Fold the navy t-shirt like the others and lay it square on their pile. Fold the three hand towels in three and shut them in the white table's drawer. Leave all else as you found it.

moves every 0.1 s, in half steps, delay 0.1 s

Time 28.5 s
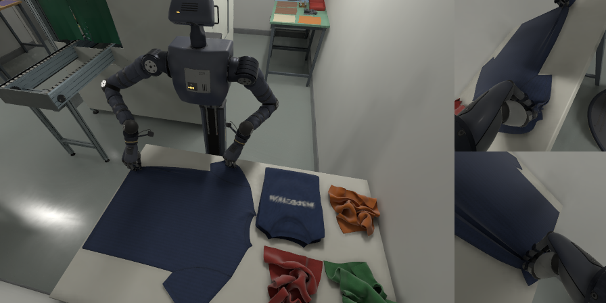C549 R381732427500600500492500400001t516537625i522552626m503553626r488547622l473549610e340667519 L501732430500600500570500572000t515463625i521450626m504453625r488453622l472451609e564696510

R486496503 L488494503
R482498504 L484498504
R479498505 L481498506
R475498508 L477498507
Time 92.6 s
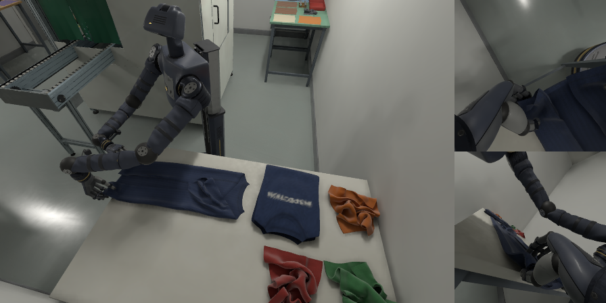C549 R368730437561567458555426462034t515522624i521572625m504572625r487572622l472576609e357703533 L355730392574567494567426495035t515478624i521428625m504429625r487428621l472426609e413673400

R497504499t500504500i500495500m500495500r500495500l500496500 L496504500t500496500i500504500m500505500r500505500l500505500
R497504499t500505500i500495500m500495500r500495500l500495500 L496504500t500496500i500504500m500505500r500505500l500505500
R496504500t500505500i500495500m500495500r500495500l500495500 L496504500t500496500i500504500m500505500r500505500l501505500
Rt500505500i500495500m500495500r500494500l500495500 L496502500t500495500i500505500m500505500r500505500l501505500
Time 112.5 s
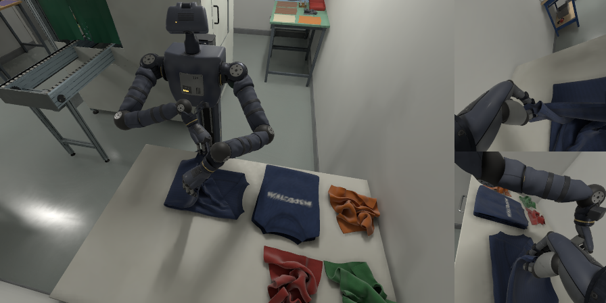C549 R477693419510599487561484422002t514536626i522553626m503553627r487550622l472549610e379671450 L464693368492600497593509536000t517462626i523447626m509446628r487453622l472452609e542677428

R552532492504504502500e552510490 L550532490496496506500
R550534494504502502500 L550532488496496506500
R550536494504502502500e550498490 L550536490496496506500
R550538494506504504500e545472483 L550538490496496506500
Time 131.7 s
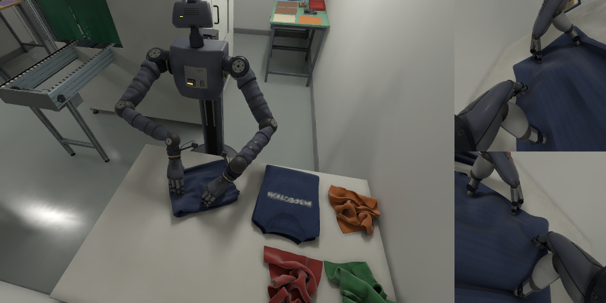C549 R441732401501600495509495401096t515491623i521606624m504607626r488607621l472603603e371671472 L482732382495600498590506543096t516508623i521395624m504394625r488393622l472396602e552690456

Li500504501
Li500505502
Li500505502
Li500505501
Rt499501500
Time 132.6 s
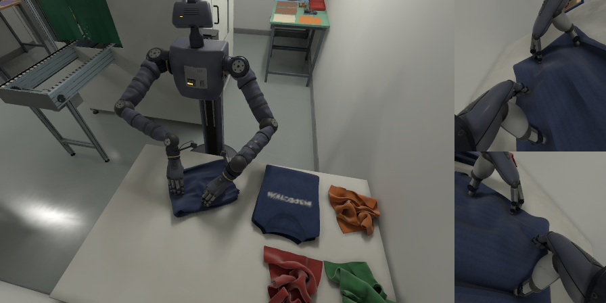C549 R440732401501600495513495401096t516491623i521606624m504607626r488607621l472603603e371671473 L482732383495600497589506546096t516508623i521401626m504394625r488393622l472396602e552690456

R486502490500476500500 L501502530500476500500i499504501
R490502492500476500500 L503502528500476500500
R492504492498476500500 L503502530500476500500
R496504494498476500500t499501500e490484500 L503502532500476500500
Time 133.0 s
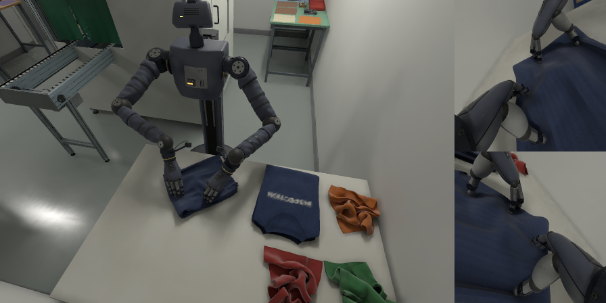C549 R438732399501600496530495405096t516491623i521606624m504607626r488607621l472603603e368668473 L483732389496600496579506561095t516508623i520403626m504394625r488393622l472396602e557692461

R498502496498476500500 L503502534500476500500i501502501
R500502496498476498500 L505502534500476500500
R500504496500476498500t498501500 L505502534500476500500
R500502496500476500500 L503504534502476500500i500502500
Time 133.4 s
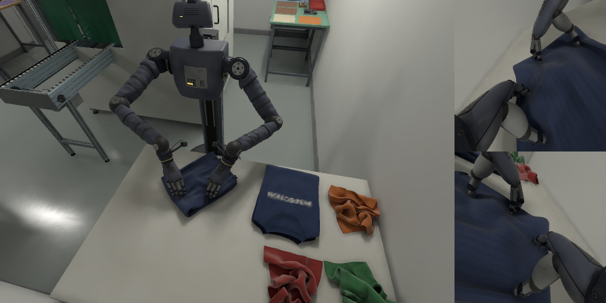C549 R438732398503600495546495411096t516491623i521606624m504607626r488607621l472603603e366665473 L483732396496600495568506573095t516508623i521403627m504394625r488393622l472396602e561694467

R502502496498476500500 L503504536502476500500i500501500
R506504498498476500500 L503502538500476500500i500500499
R508502500500476500500 L505502540500476498500i500499500
R510502502500476498500 L505502542502476500500
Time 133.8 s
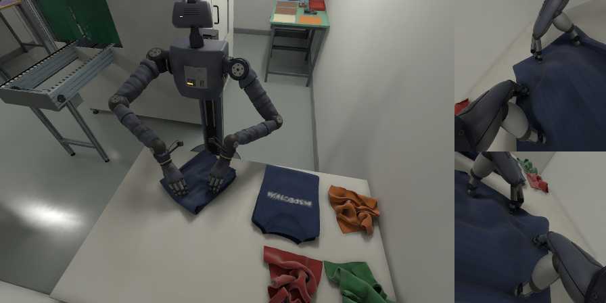C549 R439732398503600496560495420096t516491623i521606624m504607626r488607621l472603603e367663472 L484732403497600495554506584095t516508623i521402626m504394625r488393622l472396602e563697472

R512504502498476498500 L503502542502476500500i500501500
R514502504498476498500 L503502540500476500500
R516502504500478500500 L503502540500478500500
R516502506500480500500 L505502538500480500500t500500499
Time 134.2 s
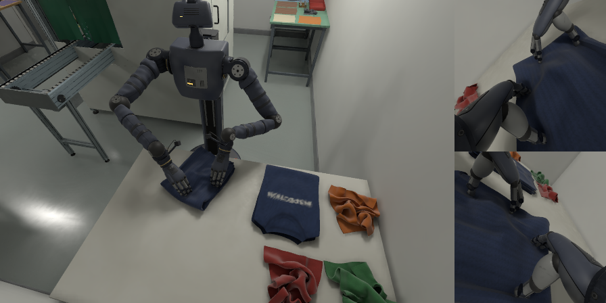C549 R441732399504600496573495432096t514490623i521606624m504607626r488607621l472603603e368663471 L485732412498600495539506592096t516508623i521401626m504394625r488393622l472396602e564701478

R516502506500480498500 L505502536500480498500i500502501
R516502508500480498500e510504496 L503502536500480498500i500503501
R518502507500482498500t501502501 L501502536502482500500
R516502508498482500500 L503502534502482500500
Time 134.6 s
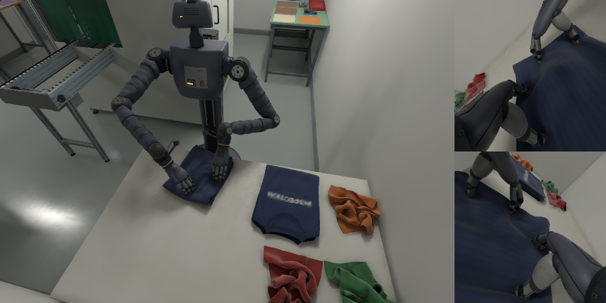C549 R445732400504600497582495443096t513490623i521606624m504607626r488607621l472603603e370664470 L486732420499600494525506597095t515508622i521402626m504394625r488393622l472396602e563704483

R518502509500482498500t502502501 L505502532500482500500
R518504509500482498500t503502500 L503502534500482500500
R518504509500484498500 L503502532500484500500t501500500e492510512
R512502508500490500500 L501502520502490498500e496506506
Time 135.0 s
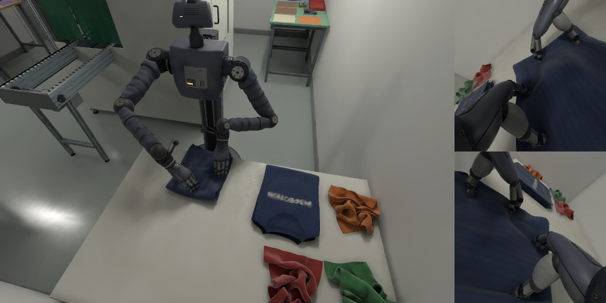C549 R448732402505600497589495454096t514490623i521606624m504607626r488607621l472603603e373666470 L487732427499600494513506599095t516508622i521402626m504394625r488393622l472396602e561707488

Rt502502501 Le496502500
L500502500500498500500
hold
hold
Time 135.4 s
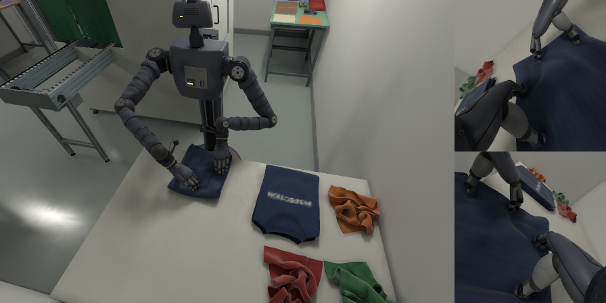C549 R449732402504600498590495457096t515490623i521606624m504607626r488607621l472603603e374666469 L487732428500600494509506599095t516508622i521402626m504394625r488393622l472396602e561708488

hold
Rt502501500 Li500503500
hold
hold
hold
Li499503501m499500500
Li499504501
hold
Li500505501
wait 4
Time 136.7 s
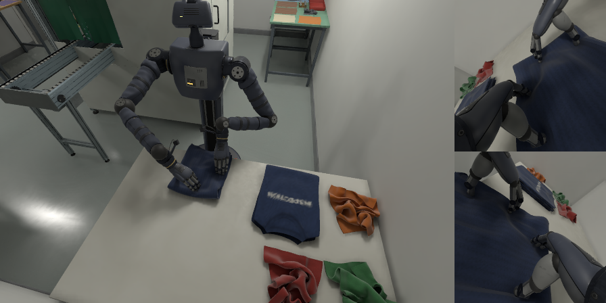C549 R449732402504600498590495457096t516490623i521606624m504607626r488607621l472603603e374666469 L487732428500600494509506599093t516508622i520405627m504394625r488393622l472396602e561708489

Li500503501
hold
Lt501500500i500502500
Li500501500
hold
Li500501500
Li500501500
hold
Rt501502501
hold
hold
hold
Rt502501500
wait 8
R502502510 L502502508
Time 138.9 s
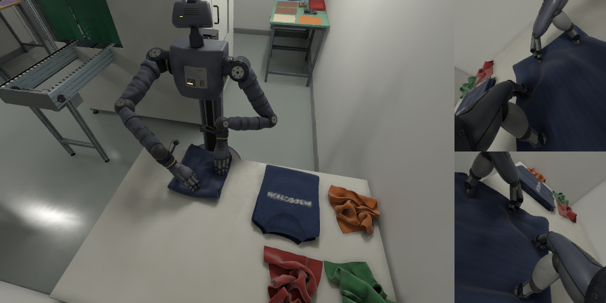C549 R449732402504600498590495457096t516490623i521606624m504607626r488607621l472603603e374666469 L487732428500600494509506599094t516508622i521404626m504394625r488393622l472396602e561708489

R505504518 L504502516
R507504522 L505502522
R505502522 L505502522
R504502514
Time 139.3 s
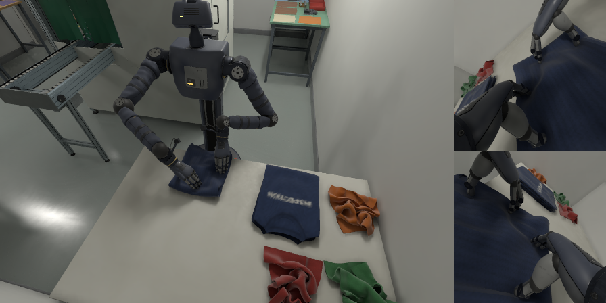C549 R450733406504600498590495457096t515491623i521606624m504607626r488607621l472603603e372666470 L488732432500600494509506599094t517508622i521404626m504394625r488393622l472396602e562708490

L502502504i500502501
hold
hold
R500502502 Li500501500
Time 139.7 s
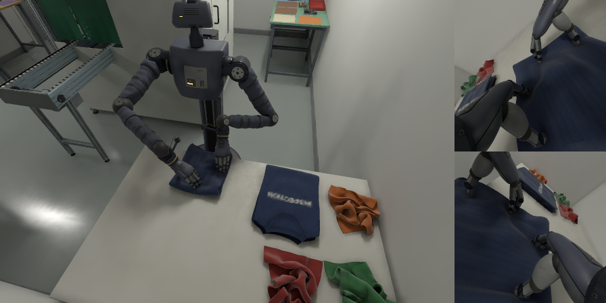C549 R450732407504600498590495457096t515490623i521606624m504607626r488607621l472603603e371666470 L488732433500600494509506599094t517508622i521404627m504394625r488393622l472396602e563708491

R500500502t500513503i500495501m500495499r500494500l500496502 L500500500t499489503i500504500m500505500r500505500l500503502
R500492500t500512502i500488501m500488500r500487500l500490505 L500490500t498488502i500508499m500512500r500512500l500509505
R500484500t500512501i500486501m500488500r500488500l500490505 L500480500m500512500r500512500
R502478500t500506500i500488500m500488500r500488500l500495502 L500476496t499496500i500506499m500512500r499511500l500509504
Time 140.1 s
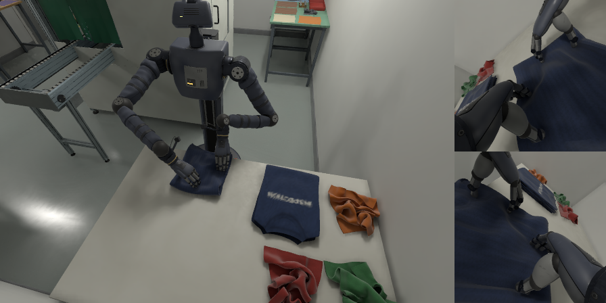C549 R450731407504600498590495457083t515499625i521596625m504598625r488597621l472595607e371666470 L488731433500600494509506599078t515499624i521410626m504402625r488402622l472402606e562708491

R502476500t500503500i500495500m500495500r500494500l500496502 L498476494t500498500i500501499m500505500r499505500l500507503
R500474500t500504500i500496500m500495500r500495500l500497501 L498476494t500497500i500501500m500505500r500505500l500503501
R498476500500502500500t500507500i500497500m500498500r500495500l500495501 L500478496500502500500t500499500i500499500m501500500r500505500l500503501
R496476504498514498500t501520499i500490500m500495500r500495500l500496500e482474503 L502480494498508500500t500489500i500507500m500504500r500508500l500506500
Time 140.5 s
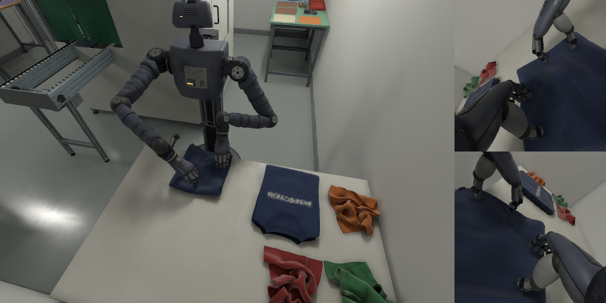C549 R450726407505600498590495456068t515505625i521588625m504589625r488588621l473588609e370663470 L488726432500600494509506599068t515494625i521413626m504411625r487410622l472410609e561708488

R496476510496526494500t500504500i500497500m500498500r500496500l500498499e472468507 L504482490496514502500t499500500i500499500m500501500r500502500l500501500
R495474518494530492500t500494500i500502500r500502500l500503499 L506482488494518502500t500491500i500504500m500504500r500499500l500497499
R491476526494532494500i500505500l499505498 L510482486492518502500t500504500i500497500m500501500l500498500
R487476532494532494500l500504499 L513484482492518502500l500499500
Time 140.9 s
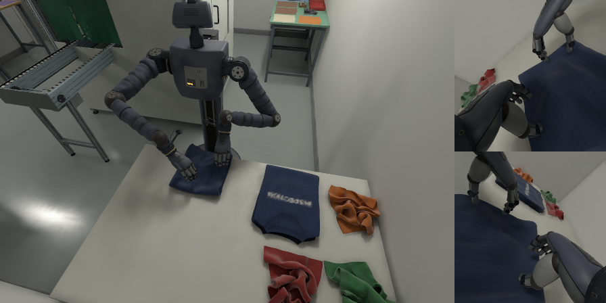C549 R449721409508599493580490441060t515510625i521585626m504587625r488586621l473586610e365658472 L489722429498600491520509598059t515488625i521416626m504413625r487414622l472411609e564705487

R485476538496532494500l500502500 L517484477494518502500
R483474545496532492500 L519484475494518502500
R483476549494532492500 L521486473494516502500
R482476551494532494500 L523488471494516502500
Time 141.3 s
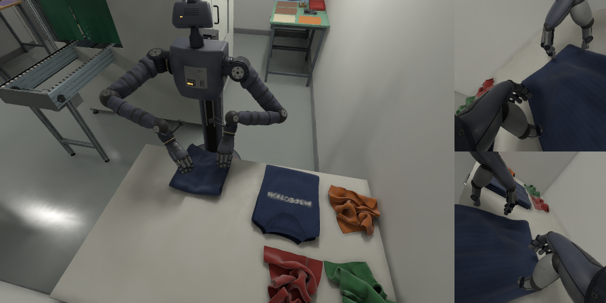C549 R446716418510599487564483425065t515507625i521586626m504587625r488587621l473589609e356658478 L492719424495599487532514594065t515493625i521413626m504414625r487413622l472411609e572698487

R481476547496530494500 L523490471494516502500e538454501
R487486528498518496500 L516494484496510500500
R496496510 L506498494
hold
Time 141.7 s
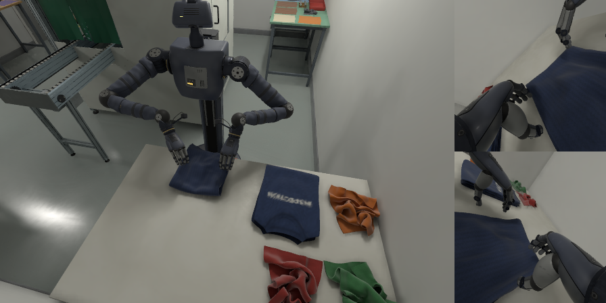C549 R443712425511598482550479416065t515507625i521586626m504587625r488587621l473589609e351664485 L496717420493599484540517590065t515493625i521413626m504414625r487413622l472411609e579690487

hold
B499500500
B490500500
B475500500
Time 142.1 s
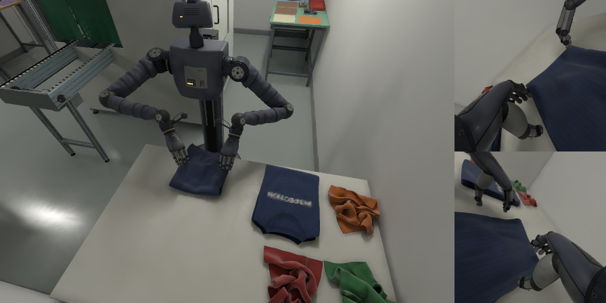C549 R443712425511598482550479416065t515507625i521586626m504587625r488587621l473589609e351664485 L496717420493599484540517590065t515493625i521413626m504414625r487413622l472411609e579690487

B460500500
B449500500
B445500500
B447500499
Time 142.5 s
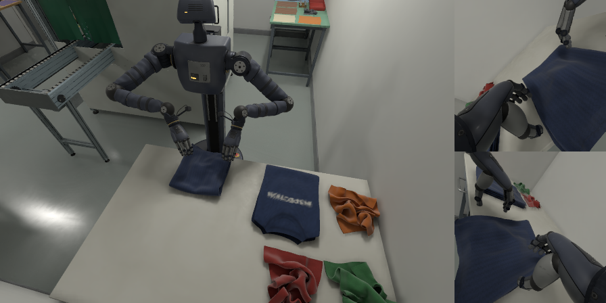C549 R448712443511598482550479416065t515507625i521586626m504587625r488587621l473589609e354664500 L500717437493599484540517590065t515493625i521413626m504413625r487413622l472411609e583690501

B456500499
B469500500
B485500500
hold
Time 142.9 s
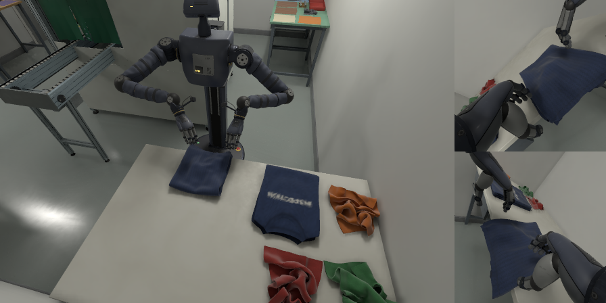C549 R452711460511598482550479416065t515507625i521586626m504587625r488587621l473589609e359664518 L504716454493598484540518590065t515493625i521413626m504414625r487413622l472411609e587690519

hold
hold
hold
hold
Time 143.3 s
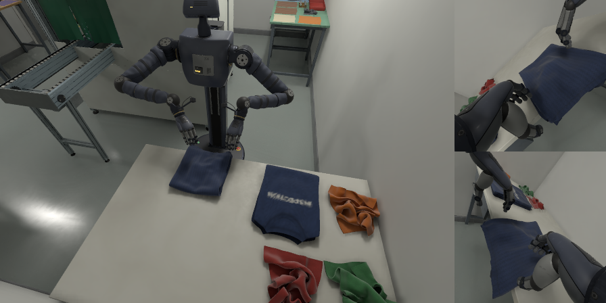C549 R451712459511598482550479416065t515507625i521586626m504587625r488587621l473589609e359664519 L504717453493599484540517590065t515493625i521413626m504414625r487413622l472411609e588690520

hold
hold
R503504516490506496500 L498502514490502504500
R507506536480512493500 L497504530478504511500
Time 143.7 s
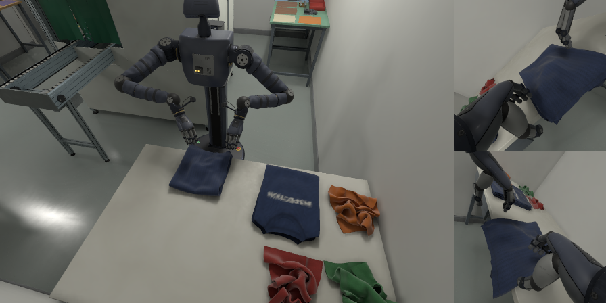C549 R451712459511598481549478416065t515507625i521586626m504587625r488587621l473589609e359664519 L504717453493598483540518590065t515493625i521413626m504413625r487413622l472411609e588690520

R508508548476516491500 L495504538474504513500
R505510546476516489500 L497506536474504513500
R503516538476516489500 L497510530474506513500
R503518534476516491500 L499514528474506513500
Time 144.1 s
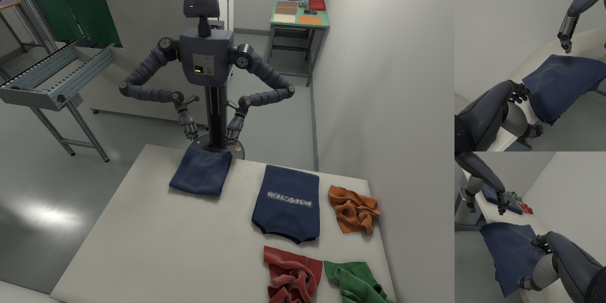C549 R453714468515592464538461416065t515507625i521586626m504587625r488587621l473589609e358676527 L503718460483593466541538583065t515493625i521413626m504413625r487413622l472411609e592689533

R503520534474516491500e511562546 L501514526474504515500
R503522534474516491500 L501516526474504515500
R501524532476516491500 L503518522474504513500
R501526528476516491500 L505520518474504513500
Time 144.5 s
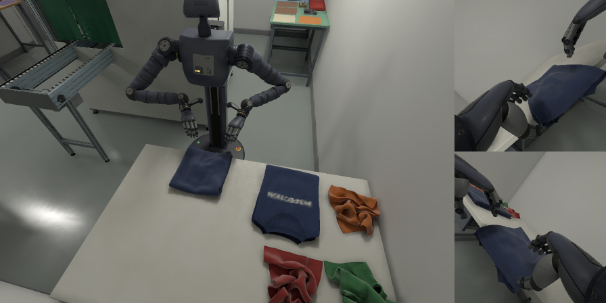C549 R454717474516582446525443421065t515507625i521586625m504587625r488587621l473589609e360690537 L503720465473582451539557573065t515493625i521413626m504413625r487413622l472411609e591693552

R499530524472514491500 L505522516474504515500
R499532522468512493500 L506526514472504515500
R497538524466512495500e521538543 L506532514470504515500
R495544522466512495500 L508540514473504517500
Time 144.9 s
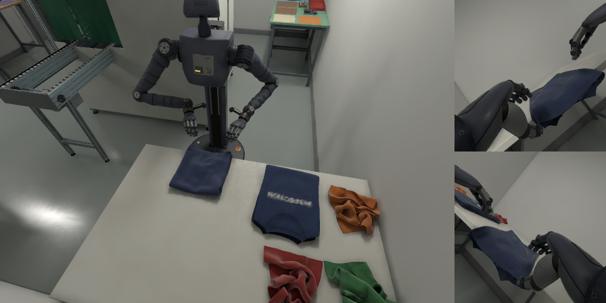C549 R453723479514568428513427433065t515507625i521586625m504587625r488587621l473589609e364700548 L504725468463568437534573559065t515493625i521413626m504413625r487413622l472411609e577700575

R493550520466512495500 L508546512473504517500
R493554518468512497500 L508548508473504517500
R493556516468512497500 L510550506471504519500
R490554514470510495500 L510548504473504517500e445530480
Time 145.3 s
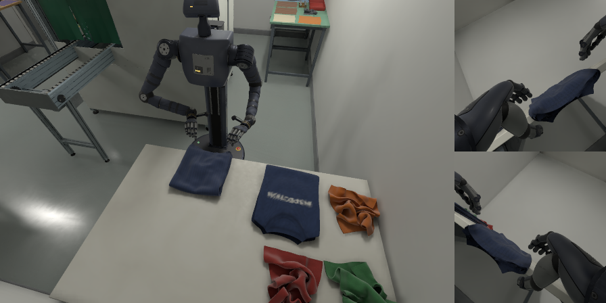C549 R452733483509548413506413452065t515507625i521586625m504587625r488587621l473589609e370708555 L505734470454549426526587541065t515493625i521413626m504413625r487413622l472411609e552709588

R494534510480506497500 L506530502482502511500e479518481
Le498506490
L500500500
R500500500
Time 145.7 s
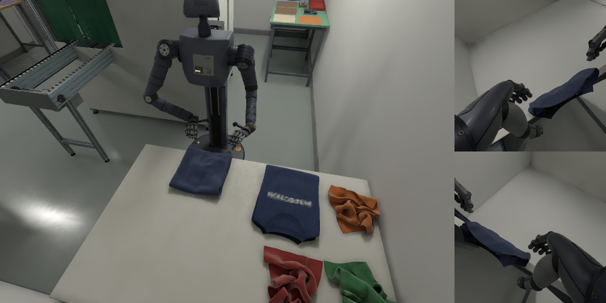C549 R450739484506537407502407463065t515507625i521586626m504587625r488587621l473589609e375712557 L506739470450537421520593531065t515493625i521413626m504413625r487413622l472411609e545713585

R500500498t500496500i500505500m500505500r500505500l500504498 L500500498t500505500i500495500m500495500r500495500l500495498
R500500492t500490500i500511500m500511500r500511500l500508497 L500500492t500511500i500490500m500489500r500489500l500491496
R498500486 L500498486e512504488
R497500482r500505500l499507497 L499498482l500496499e517504483
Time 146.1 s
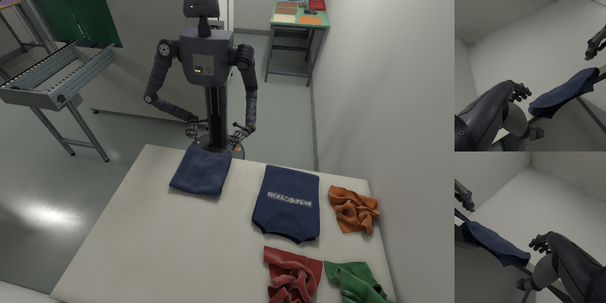C549 R450739483506538407502407463080t515500625i521595626m504594625r488595622l473593608e375712557 L506739469451537422520593532080t515501625i521406626m504406625r487405622l472405607e545713584

R497500480 L497498480l500498500e517504481
R497498480 L497500480e513504480
R497498480 L495500480e511504480
R497500478 L495500478e511506480
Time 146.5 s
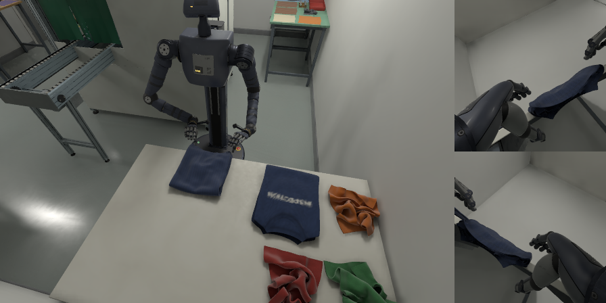C549 R450739479506538408502407463086t515496625i521597626m504597625r488598622l473596607e376711555 L506739465450538422520593532086t515504625i521403626m504403625r487402622l472403606e549714580

R497500476 L495500478e511506478
R497500476 L495500476
R497498474 L493498476
R499500470 L491500474
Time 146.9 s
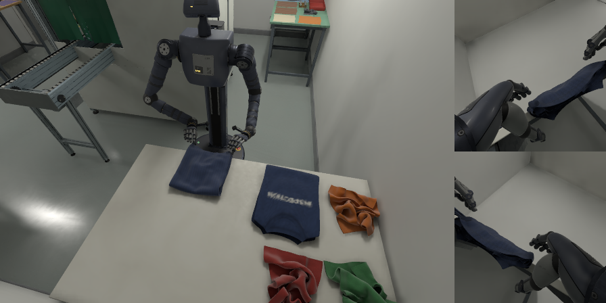C549 R449739474506538408502407462086t515496625i521597626m504597625r488598622l473596607e376711553 L505739460450537422520593532086t515504625i521403626m504403625r487402622l473403606e550716576

R499500466 L487500470
R501500462 L483500465
R501498460e507494472 L479498463
R501500460 L479500465
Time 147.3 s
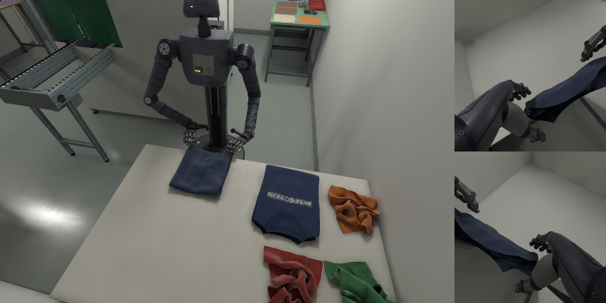C549 R449739466506538408502407463086t515496625i521597626m504598625r488598622l473596607e378711549 L502739453450537422520593532086t515504625i521403626m504403625r487402622l473404606e549718570

R501500464 L481500469
R501498472 L485498478
R501498482 L490498486
R502494492 L494496492
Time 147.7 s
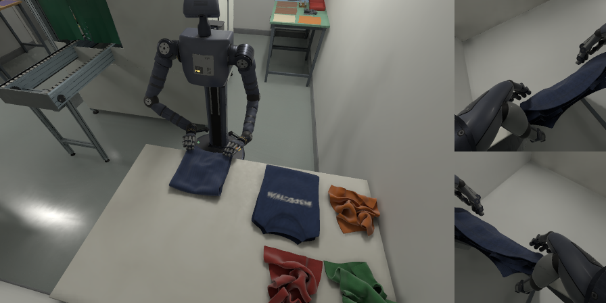C549 R449739459506538408502407462086t515496625i521597626m504598625r488598622l473596607e379710544 L498739447450538422520593532086t515504625i521403626m504403625r487402622l473404606e547720564

R500490498 L498490498
R500484500 L500482500
R500478500 L500478502
R500472500 L500474500
